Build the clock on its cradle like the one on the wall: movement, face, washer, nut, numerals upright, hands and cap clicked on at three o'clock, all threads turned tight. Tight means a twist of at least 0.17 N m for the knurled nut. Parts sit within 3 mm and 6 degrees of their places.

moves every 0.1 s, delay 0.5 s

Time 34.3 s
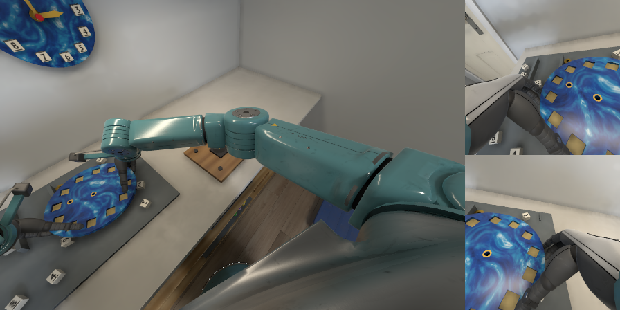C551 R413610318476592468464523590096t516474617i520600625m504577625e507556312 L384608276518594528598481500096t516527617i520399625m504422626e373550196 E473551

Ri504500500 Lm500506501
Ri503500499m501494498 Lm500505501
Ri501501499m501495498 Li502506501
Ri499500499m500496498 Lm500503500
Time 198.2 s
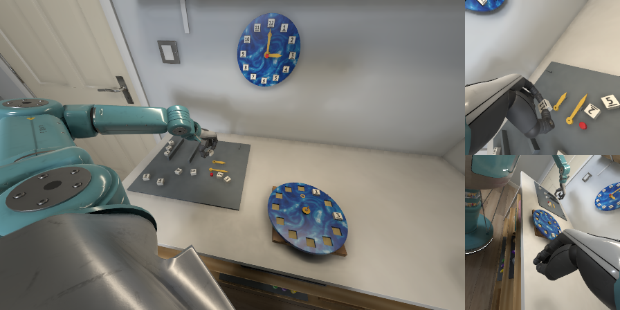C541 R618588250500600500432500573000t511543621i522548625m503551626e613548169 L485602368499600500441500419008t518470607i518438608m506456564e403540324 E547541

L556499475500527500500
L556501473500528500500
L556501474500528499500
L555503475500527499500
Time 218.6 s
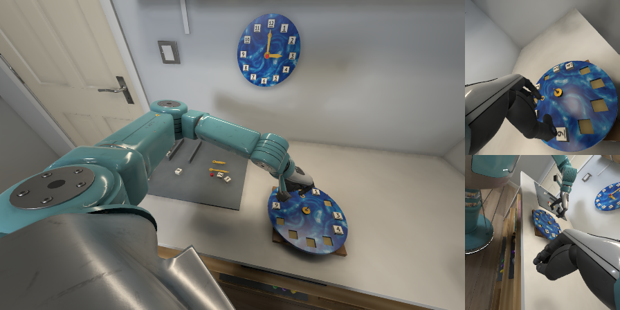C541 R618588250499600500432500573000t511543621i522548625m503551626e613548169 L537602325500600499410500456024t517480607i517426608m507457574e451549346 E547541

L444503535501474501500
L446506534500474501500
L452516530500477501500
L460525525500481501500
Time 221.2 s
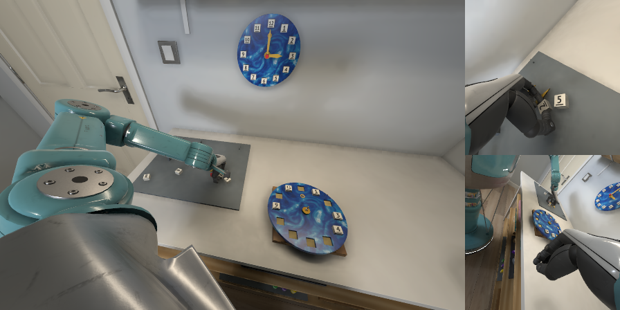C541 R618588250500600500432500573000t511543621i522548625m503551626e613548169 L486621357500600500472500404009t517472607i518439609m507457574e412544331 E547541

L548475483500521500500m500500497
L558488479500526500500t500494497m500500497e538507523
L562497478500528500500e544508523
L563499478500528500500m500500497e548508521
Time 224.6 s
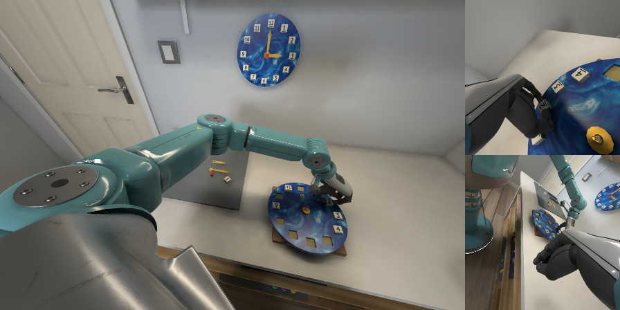C541 R618588250500600500432500573000t511543621i522548625m503551626e613548169 L581616323500600502402500518009t518470607i518438609m507455563e487557338 E547541

L500500500500501500500t500499500i500501500
Lt500501500i500499500
Lt500502500i500498500
Lt500503500i500498500
L500499500t500504500i500497500
L499492500t499508499i499490499m500501504
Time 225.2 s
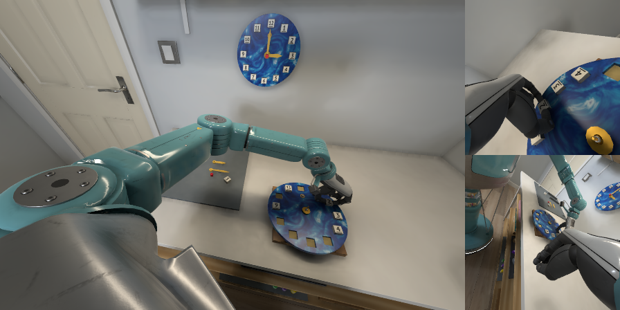C541 R618588250500600500432500573000t511543621i522548625m503551626e613548169 L581616323500600502402500518009t518470607i518438609m507455563e487557338 E547541

L496483502500501500500i499489499m500502507
L484473506500504500500i499493499m500502508e484484510
L470468510500508500500m500500506e470481514
L454476515500512500500i499501500m500499504
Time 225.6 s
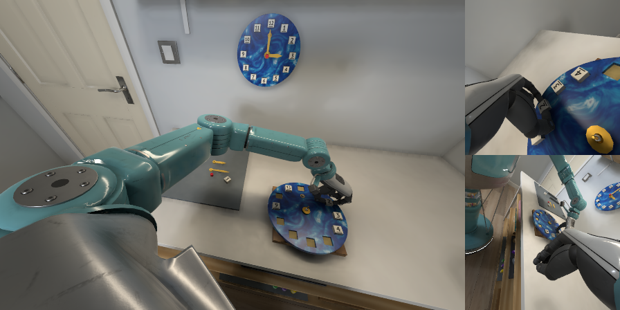C541 R618588250500600500432500573000t511543621i522548625m503551626e613548169 L581616323500600502402500519013t518473607i518435609m507455563e487557338 E547541

L443489519499514500500m500499503
L438498522499516501500
L437500522499516501500
L436500522499516501500
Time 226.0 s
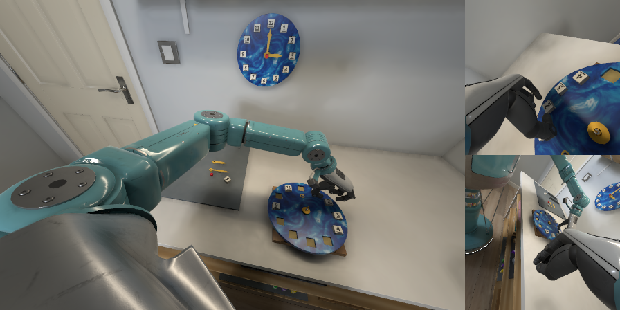C541 R618588250499600500432500573000t511543621i522548625m503551626e612548169 L574606325501600502403500524024t517480606i517426608m507457571e480551342 E547541

L436501522499516501500e451495497
L436501521499517501500
L436501522500516501500
L436504522500516501500
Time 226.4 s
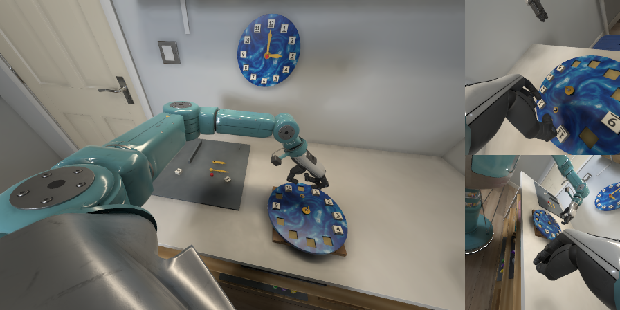C541 R618588250499600500432500573000t511543621i522548625m503551626e612548169 L549603334501600502411501545024t517480606i516427608m507456574e457551346 E547541

L438508521499516501500
L446518519499514502500
L456525516500511502500
L472523509500507501500
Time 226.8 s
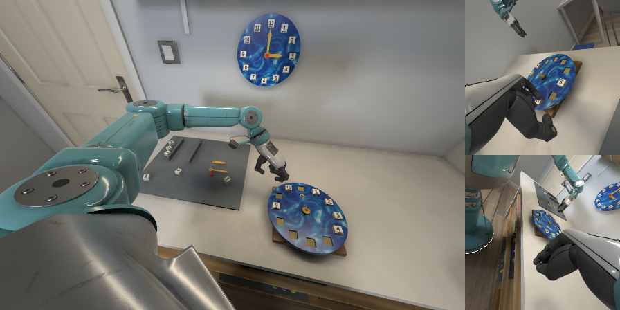C541 R618588250499600500432500573000t511543621i522548625m503551626e612548169 L522602343501600501424500565024t517480606i516427608m507456574e436548343 E547541

L487515504
L496507502500501501500
hold
hold
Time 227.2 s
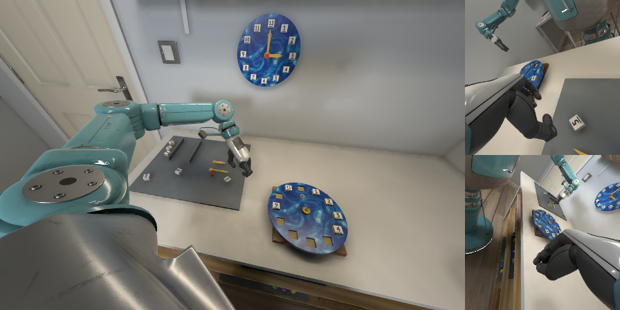C541 R618588250500600500432500573000t511543621i522548625m503551626e613548169 L501608350501600500437500577024t517480606i516427608m507456574e426548339 E547541

hold
hold
L501506498500498500500t500496500i501505500
L500511497500496499500
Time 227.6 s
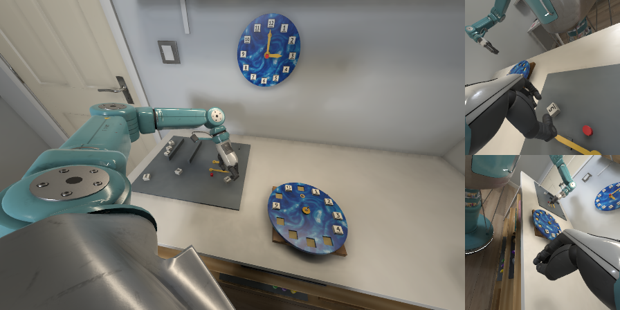C541 R618588250500600500432500573000t511543621i522548625m503551626e612548169 L495613352500600500440500580024t517480606i516427608m507456574e425549339 E547541

L499514498500496500500i501505500
L500515499500497500500t500497500i500505500
L500513499t500497500i500505500
L500509499i500505500
Lt501497500i501505500
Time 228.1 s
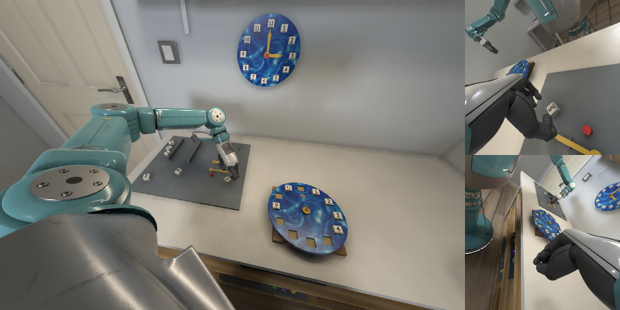C541 R618588250500600500432500573000t511543621i522548625m503551626e612548169 L496615351500600500439500579021t517479606i517429608m507456574e425549339 E547541

Lt501497500i501505500
L500500500t501496500i501505500
L500499500t500500499i500501499
L500495500t500497498i501503497m500500498
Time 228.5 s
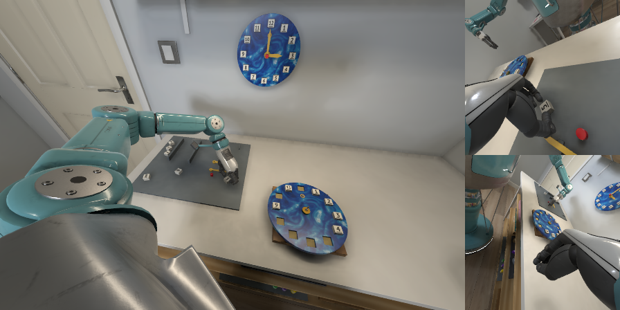C541 R618588250500600500432500573000t511543621i522548625m503551626e613548169 L495621351500600500436500577013t517474606i518436608m507456574e425551338 E547541

L501487501500499500500t500494497i501506496m500500497
L508473504e502491502
L518462508500498500500t500494498i501508497m500500497e510490506
L535463514500496500500i501509496m500500497
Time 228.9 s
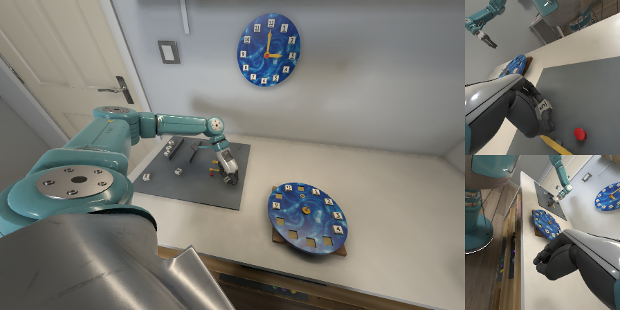C541 R618588250500600500432500573000t511543621i522548625m503551626e613548169 L495621351500600500436500577010t518472607i518439609m507456574e425551339 E547541

L549472519500495500500m500500497
L558485521500494500500m500500497
L562495520500493500500
L564499518500492500500m500500497
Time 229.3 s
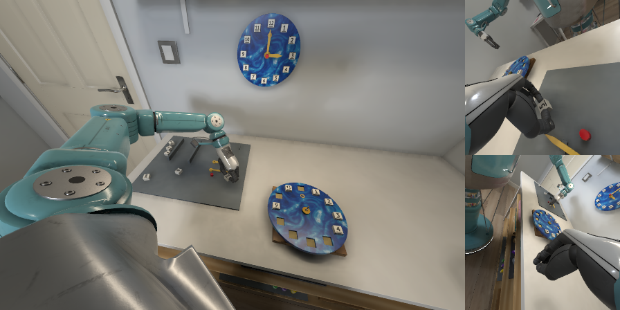C541 R618588250500600500432500573000t511543621i522548625m503551626e613548169 L499610353500600500435500576008t518471606i518438608m507456571e426548340 E547541

L565500514500491500500e563500501
L566501507501490500500m500500497
L566501499501489500500
L563501486501488499500
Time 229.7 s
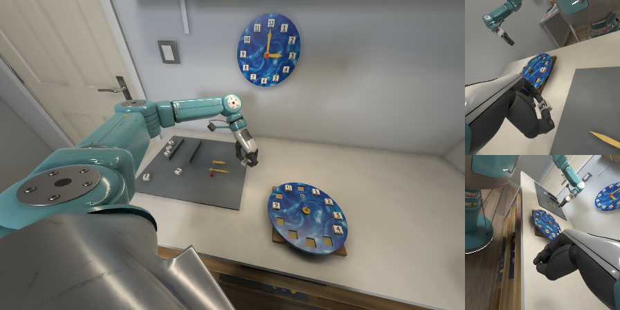C541 R618588250500600500432500573000t511543621i522548625m503551626e613548169 L519603360500600500429500571008t518470607i518438608m507456568e447550345 E547541

L558500474502487499500m500499498
L546501460501486500500e513498495
L534501448501486500500e501495500
L521501439501488499500e492493504
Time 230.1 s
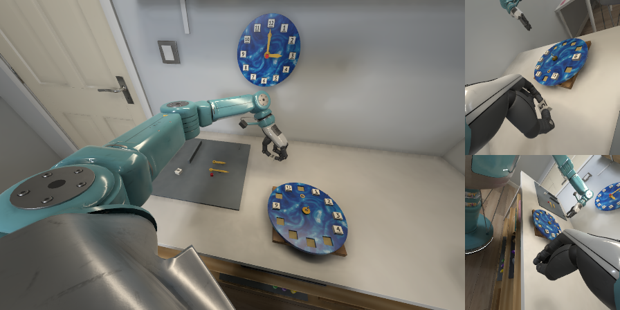C541 R618588250500600500432500573000t511543621i522548625m503551626e613548169 L547603364499600499421500561008t518470607i518438608m507456565e474550343 E547541

L510501435500489499500e491491504
L501501434499490499500e492490504
L495500433499491499500e497489502
L490502434499492500500
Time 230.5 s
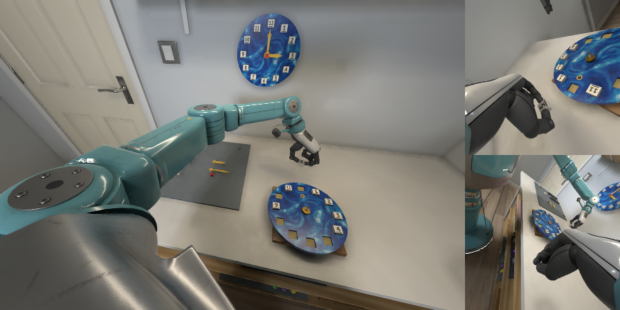C541 R618588250500600500432500573000t511543621i522548625m503551626e612548169 L569603351499600500410499544009t518470607i518438608m507455562e483549341 E547541

L489503436499493500500
L488512444499494500500
L489520455499495500500
L493519472499497500500
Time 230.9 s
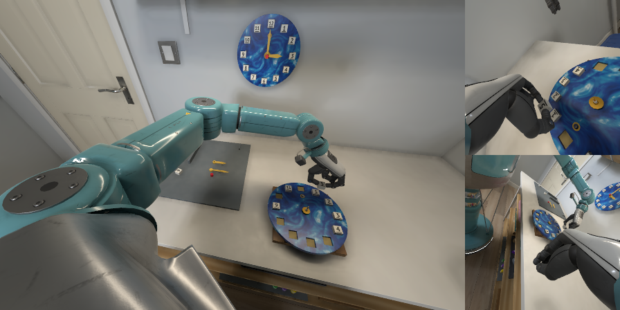C541 R618588250499600500432500573000t511543621i522548625m503551626e613548169 L573603323500600501405500530009t518470607i518438608m507455562e480545342 E547541

L497513487
L499507497
hold
hold
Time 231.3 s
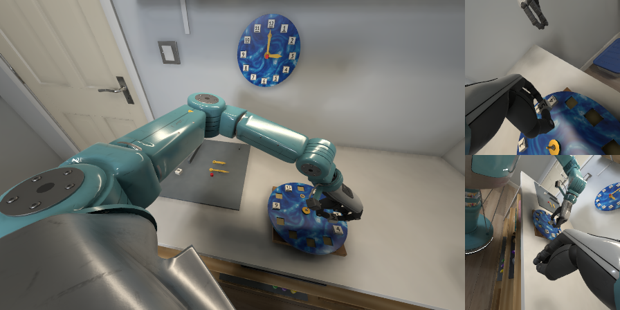C541 R618588250500600500432500573000t511543621i522548625m503551626e613548169 L568606298500600501402500521009t518470607i518438608m507455562e484547341 E547541

hold
L500500500
hold
hold
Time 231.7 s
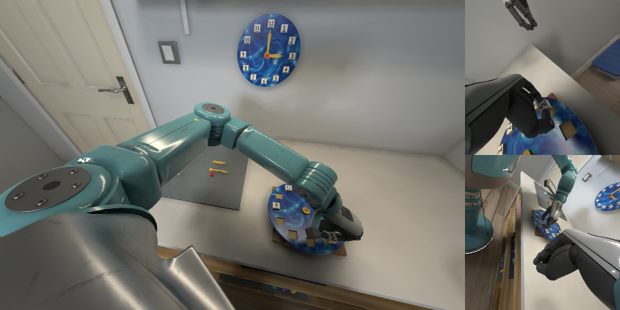C541 R618588250500600500432500573000t511543621i522548625m503551626e613548169 L567611292500600500402500519009t518470607i518438608m507455562e485550340 E547541

L500503500499502500500
L500507501498503500500
L500509501499503501500
L499509500499502501500
L500507499
L500505500
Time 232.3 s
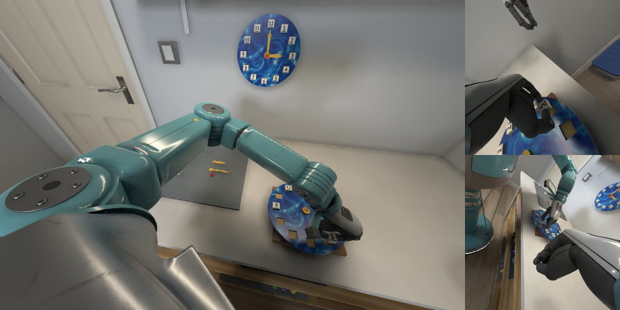C541 R618588250500600500432500573000t511543621i522548625m503551626e613548169 L567612292500600499402500520009t518470607i518438608m507455562e485550340 E547541

L500503500
hold
Lt499495497
hold
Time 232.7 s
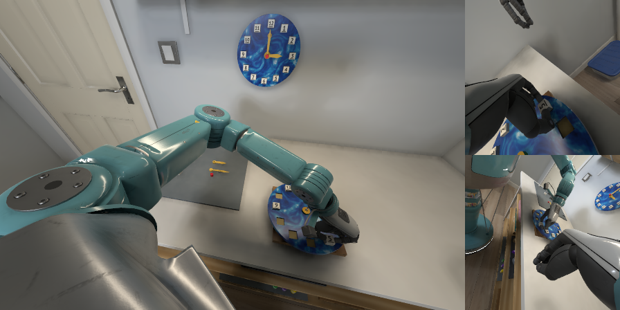C541 R618588250500600500432500573000t511543621i522548625m503551626e613548169 L567615293499600498403500523009t518470607i518438608m507455562e485552340 E547541

hold
L500500500500501500500t499497498i501505498
Lt501500500i500501500
L500500500500501500500t500501500i500499500
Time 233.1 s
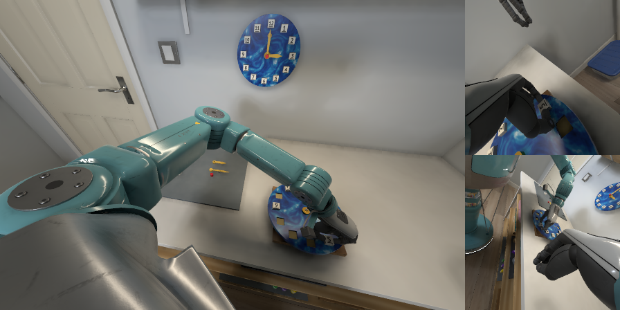C541 R618588250500600500432500573000t511543621i522548625m503551626e613548169 L567616293499600498403500523009t518470607i518438608m507455562e485553340 E547541

Lt500502500i500498500
Lt500503500i500498499
L500498501t500504500i500497499
L498489501t499508500i499491499m500501504e499490502
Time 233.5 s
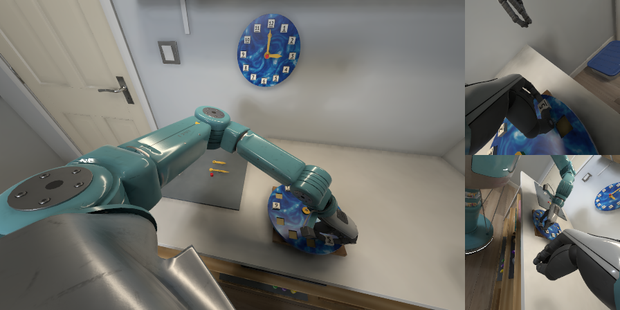C541 R618588250500600500432500573000t511543621i522548625m503551626e613548169 L567616293499600498403500524009t518470607i518437609m507455562e485553340 E547541

L494478503m500502507
L481471511500501500500m500501509
L466470519500502500500m500501507
L452480527500502500500m499500505
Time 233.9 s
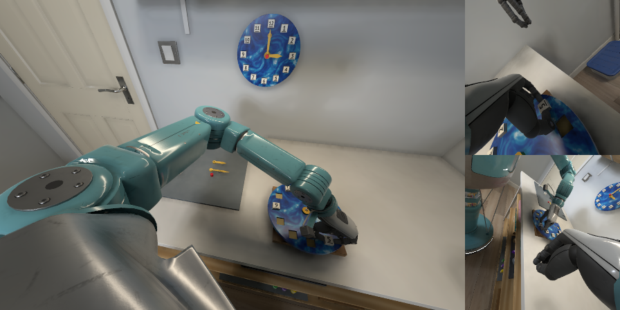C541 R618588250500600500432500573000t511543621i522548625m503551626e613548169 L567616293499600498403500524013t518473607i518435608m507455562e485552340 E547541

L443492532500502500500
L439499534500503501500e427492503
L438501534500503501500m500499501e427492495
L439501533500503500500
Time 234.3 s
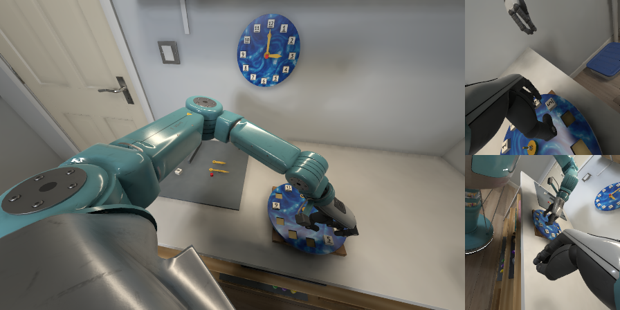C541 R618588250499600500432500573000t511543621i522548625m503551626e612548169 L559605297500600498403500526023t517480607i517427608m507457571e475545344 E547541

L439501534500503501500
L439501535500503501500
L439501534500503501500
L438501534501503501500
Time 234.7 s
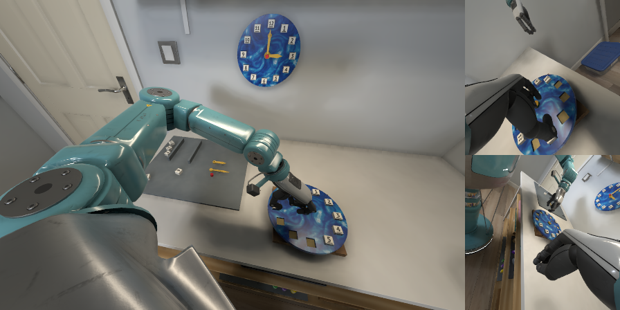C541 R618588250499600500432500573000t511543621i522548625m503551626e613548169 L534603311500600498404500529023t517480607i517427608m506457574e445541345 E547541

L438501535501503501500
L438501535500503500500
L439501535500503500500e470502470
L438501535500503501500e478504474
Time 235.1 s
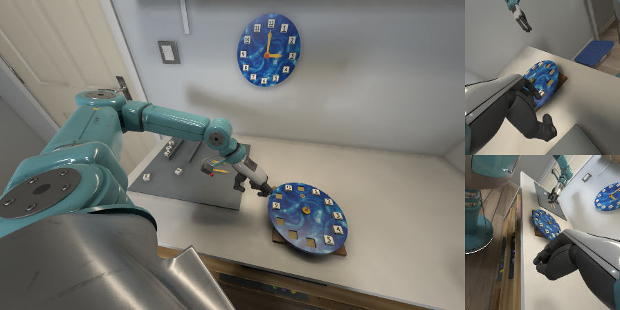C541 R618588250499600500432500573000t511543621i522548625m503551626e613548169 L508603326500600499406500533024t517480607i517427608m506456574e416541334 E547541

L438501535500503501500e485504481
L438503535500503501500
L440507534501503501500
L446518530500503501500
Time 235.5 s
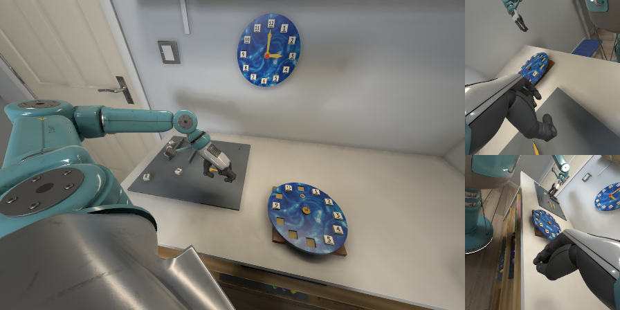C541 R618588250499600500432500573000t511543621i522548625m503551626e613548169 L482603341501600499407501537024t517480607i517427608m506456574e399541320 E547541

L455526525500502501500
L471523517
L486516508
L496508503
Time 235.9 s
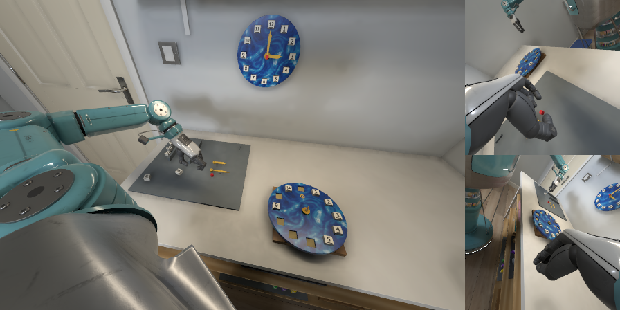C541 R618589250500600500432500573000t511543621i522548625m503551626e613548169 L453605357501600500409501541024t517480607i517427608m506456574e394543313 E547541

hold
hold
hold
hold
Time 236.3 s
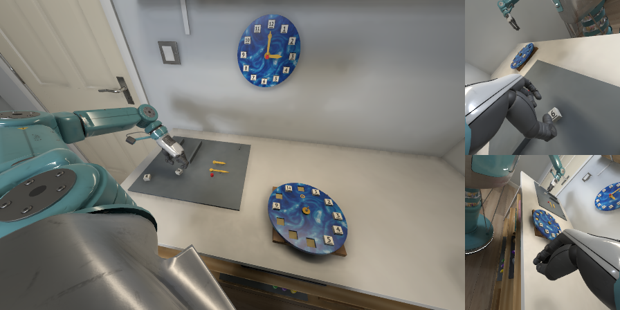C541 R618589250500600500432500573000t511543621i522548625m503551626e613548169 L443613363501600500410501543024t517480607i517427608m506456574e396543316 E547541

L500506500500501500500t500494500i500505500
L500512500500502501500
L501515501500503501500
L501514501i500505500
L500512501i500505500
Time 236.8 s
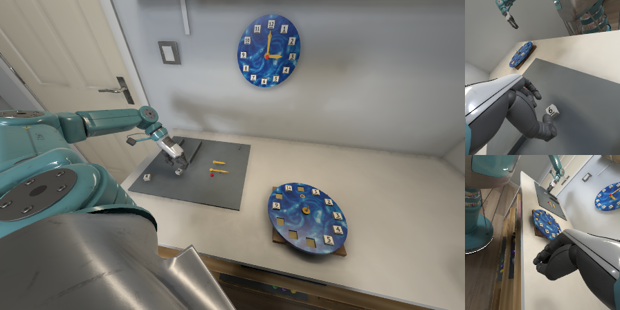C541 R618589250500600500432500573000t511543621i522548625m503551626e613548169 L443614363500600500410500543024t517480607i517427608m506456574e396543316 E547541

L500509500t501499500i501505500
Lt501498500i501505500
Lt501497500i501505500
L500500500t500496500i500505500
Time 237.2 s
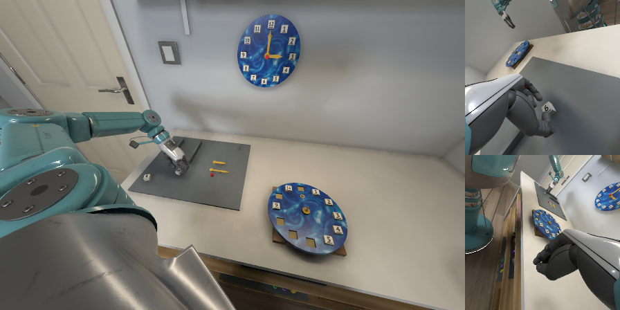C541 R618589250500600500432500573000t511543621i522548625m503551626e613548169 L443619363499600500411500545015t517474607i517432608m506456574e398543319 E547541

L500499500t500500499i500501499
L500494500t500498498i501503498m500500499
L502485500t500495497i501506496m500500497
L512470502500497500500t500493497e494501492
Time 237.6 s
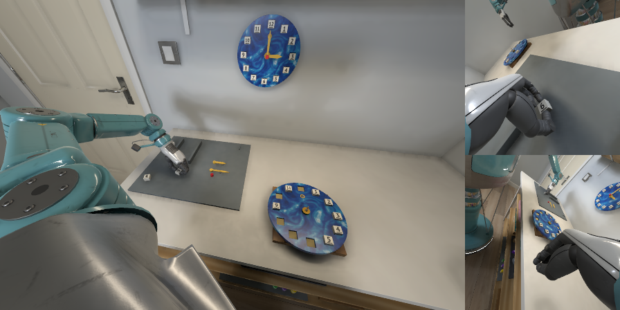C541 R618589250500600500432500573000t511543621i522548625m503551626e613548169 L443622363499600500411499545010t518472607i518438608m506456574e399543320 E547541

L524460504500492500500t500493498i501508497m500500497
L541464505500486500500m500500497
L557474505500482500500m500500497
L566487503500478499500m500500497
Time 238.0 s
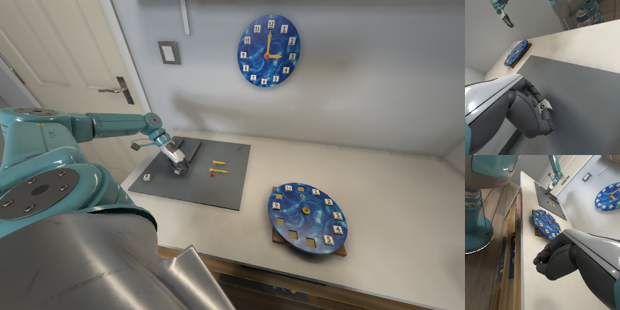C541 R618589250500600500432500573000t511543621i522548625m503551626e613548169 L443619363499600500411499545009t518471606i518438608m506456573e398543319 E547541

L568496500500476499500
L567500495500475499500m500500497
L566501490500475500500
L562501485500475500500
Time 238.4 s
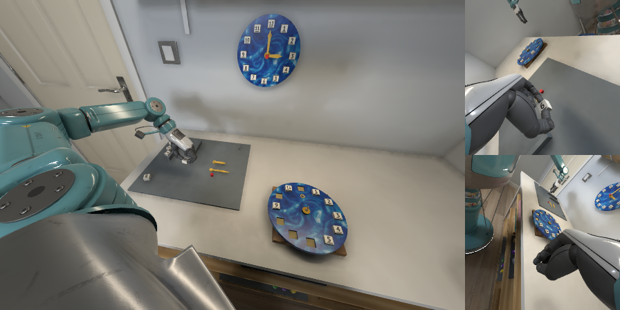C541 R618588250500600500432500573000t511543621i522548625m503551626e613548169 L464603365499600500403499524008t518471607i518438608m506456569e398542319 E547541

L558500482500476499500m500500497
L554500477501477499500
L550501473501477499500
L549500470500476499500e543501524
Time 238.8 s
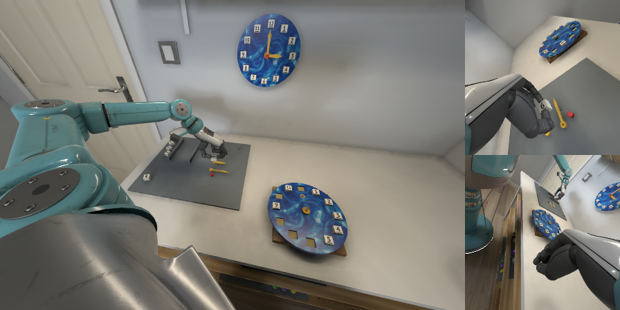C541 R618588250500600500432500573000t511543621i522548625m503551626e613548169 L488603363498600500400498492008t518470607i518438608m506456566e406541327 E547541

L549499464500474499500e558501525
L549499458501473499500e571503523
L546500452500473499500e581505517
L542500448500474499500e587507508
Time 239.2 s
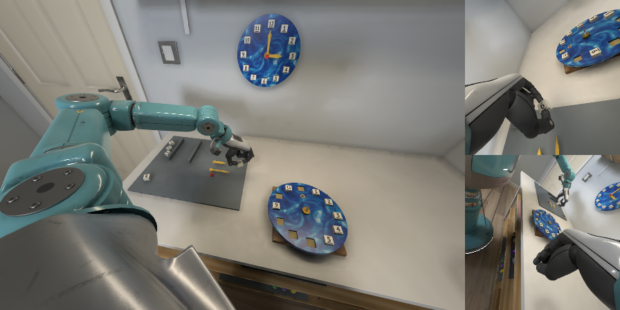C541 R618588250500600500432500573000t511543621i522548625m503551626e613548169 L512603354498600500409499459008t518470607i518438608m506456563e419542336 E547541

L537500444500475499500e592509496
L533500441500475500500e592512484
L530500438500476500500e590506472
L526504438500478500500e583493463
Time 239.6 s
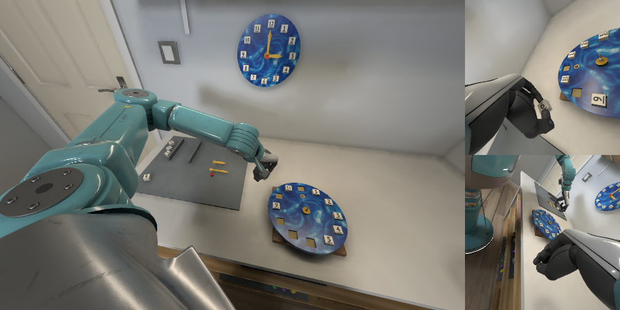C541 R618588250500600500432500573000t511543621i522548625m503551626e613548169 L532603336499600500430499428008t518470607i518438608m506456563e448543346 E547541

L520514445500482500500e570488459
L514519457500486500500e551492462
L508518475500492500500e529497475
L503512489500496500500e513499488
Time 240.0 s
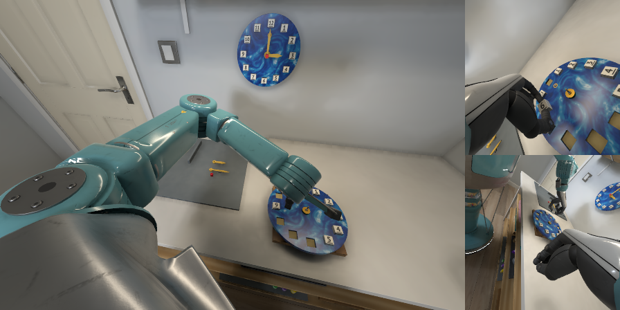C541 R618588250500600500432500573000t511543621i522548625m503551626e612548169 L548603307500600499464500407008t518470607i518438608m506456563e487546340 E547541

L501506497
hold
hold
hold
